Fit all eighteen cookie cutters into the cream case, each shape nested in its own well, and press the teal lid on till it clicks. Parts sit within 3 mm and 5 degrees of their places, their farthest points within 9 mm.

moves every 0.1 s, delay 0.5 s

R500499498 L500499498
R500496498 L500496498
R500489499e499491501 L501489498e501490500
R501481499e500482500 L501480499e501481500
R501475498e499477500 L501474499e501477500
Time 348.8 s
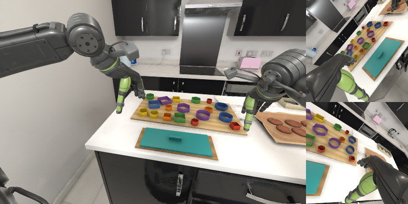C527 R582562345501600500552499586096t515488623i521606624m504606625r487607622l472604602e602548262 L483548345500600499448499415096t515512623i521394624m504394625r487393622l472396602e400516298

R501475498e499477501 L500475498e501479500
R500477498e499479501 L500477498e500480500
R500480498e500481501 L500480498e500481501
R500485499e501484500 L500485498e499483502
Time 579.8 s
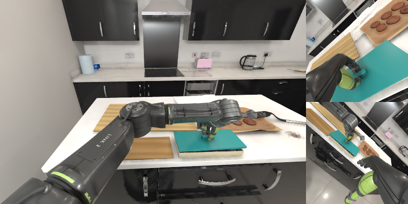C527 R604558289500600500484500599096t515488623i521606624m504606625r487607622l472604602e628559212 L564601364500600500503500400010t515465624i523440625m506440625r490457556l478458550e487555333

hold
hold
hold
L499501502499500501500
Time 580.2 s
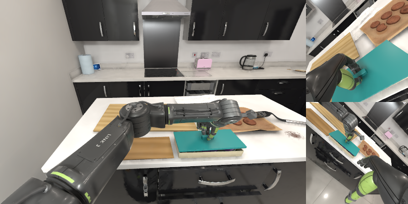C527 R604558289500600500484500599096t515488623i521606624m504606625r487607622l472604602e628559212 L563601364500600500503500400010t515465624i523440625m506440625r490457556l478458550e486555333

L500503505498501501500
L500504506498502501500
L500504505498501500500
L500504502498501499500
L499504500498501499500e502501500
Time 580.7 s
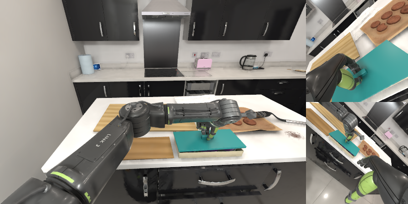C527 R604558289500600500484500599096t515488623i521606624m504606625r487607622l472604602e628559212 L563601364500600500503500400010t515465624i523440625m506440625r490457556l478458550e486555333

L498503498499500500500e502499499
L498501495
L499501493
L499499494
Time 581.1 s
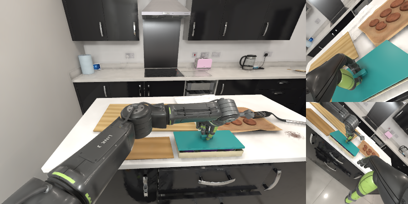C527 R604558289500600500484500599096t515488623i521606624m504606625r487607622l472604602e628559212 L564604367499600497502497400010t515465624i523440625m506440625r490457556l478458550e487557332

L498499496502500500500
L498501498504500500500t501481492m500509495
L498502499505500500500
L499501500504500500500
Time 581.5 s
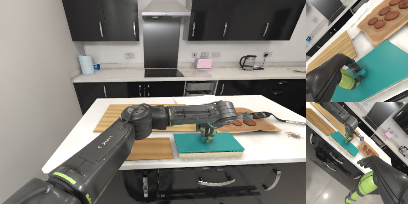C527 R604559289500600500484500599096t515488623i521606624m504606625r487607622l472604602e628560211 L564606365499600495501495400010t515465624i523440625m506440625r490457556l478458550e487557332

L498500500
hold
L498499500
hold
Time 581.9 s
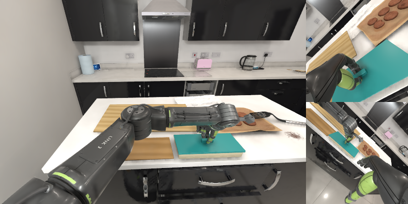C527 R604559289500600500484500599096t515488623i521606624m504606625r487607622l472604602e628560211 L564607364499600499501499400010t515465624i523440625m506441625r490457556l478458550e487558333

hold
L499502500
L498505500
L498507500
L498510500
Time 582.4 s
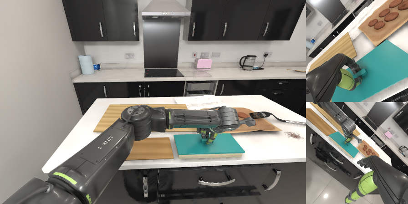C527 R604559289500600500484500599096t515488623i521606624m504606625r487607622l472604602e628560211 L564608365499600502501502400010t515465623i523441625m506441624r490457556l478458550e487558333

L498512500
L498514500
L498516500
L498518500
hold
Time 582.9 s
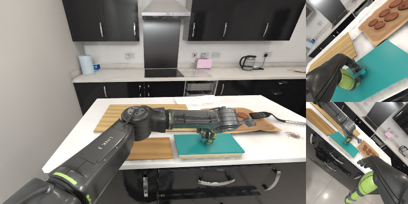C527 R604559289500600500484500599096t515488623i521606624m504606625r487607622l472604602e628560212 L564608365499600502501502400010t515465623i523441625m506441624r490457556l478458550e487559333

hold
hold
L499503501499500501500
L498505501
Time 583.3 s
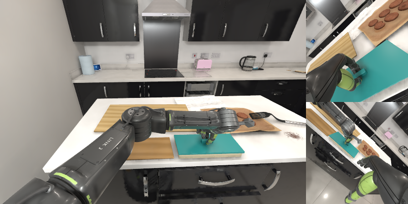C527 R604559290500600500484500599096t515488623i521606624m504606625r487607622l472604602e628560213 L565609366500600503501503400009t515466623i523441625m506441623r490457556l478458550e488560334

L498505500
L497503500t503479493i499508497m499507497
L498502500
hold
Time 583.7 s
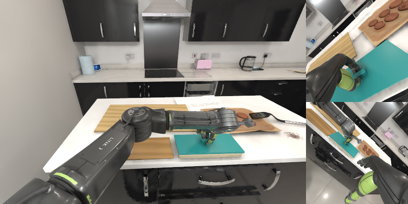C527 R604559290500600500484500599096t515488623i521606624m504606625r487607622l472604602e628560213 L565608366500600502501502400010t515466623i523441625m506441624r490457556l478458550e488559334

L498503500
hold
L498502500
L498498500
L498494500
hold
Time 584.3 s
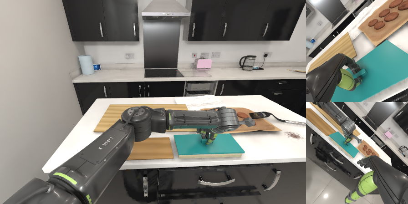C527 R604559289500600500484500599096t515488623i521606624m504606625r487607622l472604602e628560212 L564608365499600502501502400010t515466623i523441625m506441624r490457556l478458550e487559333

L498494500500500500500
hold
Lt502481493i499510497m500510496
L499496499
hold
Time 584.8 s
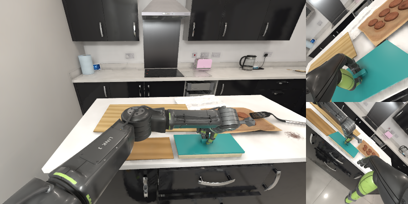C528 R604559289500600500484500599096t515488623i521606624m504606625r487607622l472604602e628560211 L564608365499600502501502400010t515465623i523441625m506440624r490457556l478458550e487559332

hold
hold
hold
L498498499
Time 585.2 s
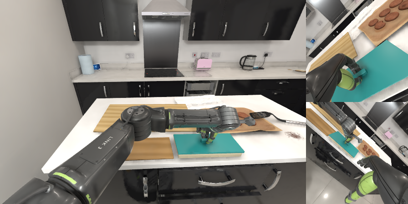C528 R604559289500600500484500599096t515488623i521606624m504606625r487607622l472604602e628560211 L564607364499600502501502400010t515465623i523440625m506440625r490457556l478458550e487559332

L498499499
L498499499
L498499500t501485495i499508497m500507496
Lt500495499i500503499m500503499
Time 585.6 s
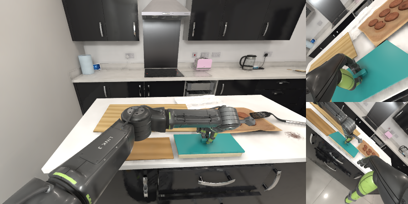C528 R604559289500600500484500599096t515488623i521606624m504606625r487607622l472604602e628560211 L564607365499600502501502400010t515465623i523440625m506440625r490457556l478458550e487559332

Lt500501500i500499500m500499500
L499499499t500503500i500496500m500496500
Lt500504500i500495500m500495500
Lt500510500i500490500m500490500r500502504l501502504
Lt500508500i500492500m500492500l500501503
Li500495500m500495500r500502507l501502506
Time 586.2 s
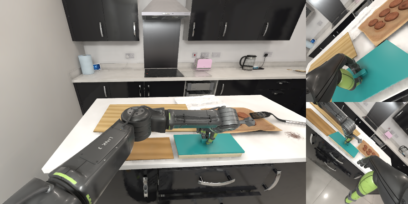C527 R604559289500600500484500599096t515488623i521606624m504606625r487607622l472604602e628560211 L564608365499600502501502400011t515467624i524440625m507440625r490457556l478458550e487559333

Lr500501504l500501503
Ll501502503
Lr500500502l501501503
Ll501500502
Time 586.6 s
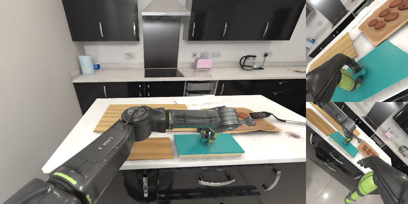C527 R604559289500600500484500599096t515488623i521606624m504606625r487607622l472604602e628560211 L564608365499600502501502400026t515473624i524433625m507433625r490458558l478459552e487559333

L498498500r500500502
L498493500r500500502l500499501
L498486499
L498474499l500500501
L498463499
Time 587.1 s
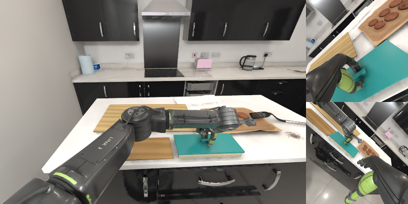C527 R604559289500600500484500599096t515488623i521606624m504606625r487607622l472604602e628560211 L564608365499600502501502400032t515477624i524430625m507430625r490459564l479462558e487559333

L498455494e504474497
L499452488
L499460479
L499473473
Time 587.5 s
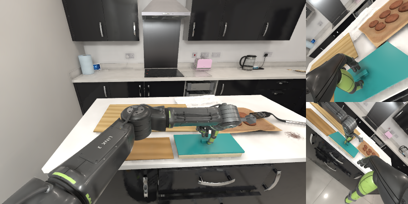C527 R604559289500600500484500599096t515488623i521606624m504606625r487607622l472604602e628560211 L564602365499600502501502400032t515477624i524430625m507430625r490459566l478461559e487556333

L499485476
L499494484
L498498492
hold
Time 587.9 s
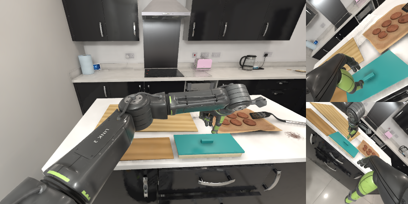C527 R604559289500600500484500599096t515488623i521606624m504606625r487607622l472604602e628560211 L564583360499600502501502400032t515477624i524430625m507430625r490459566l478461560e488546331

hold
hold
hold
hold
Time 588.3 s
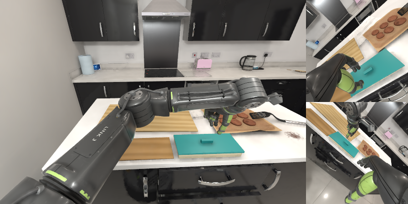C527 R604559289500600500484500599096t515488623i521606624m504606625r487607622l472604602e628560212 L564579352499600502501502400032t515477624i524430625m507430625r490459566l478461560e488544331

hold
hold
hold
hold
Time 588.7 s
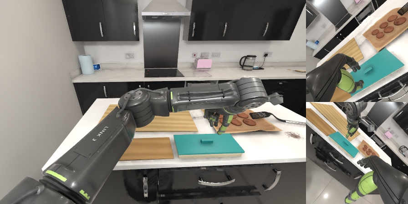C527 R604559289500600500484500599096t515488623i521606624m504606625r487607622l472604602e628560211 L564579352499600502501502400032t515477624i524430625m507430625r490459566l478461560e488544331

hold
hold
hold
hold
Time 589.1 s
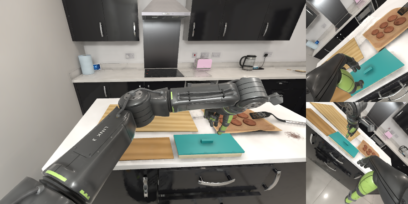C527 R604559289500600500484500599096t515488623i521606624m504606625r487607622l472604602e628560211 L564579352499600502501502400032t515477624i524430625m507430625r490459566l478461560e488544331

done
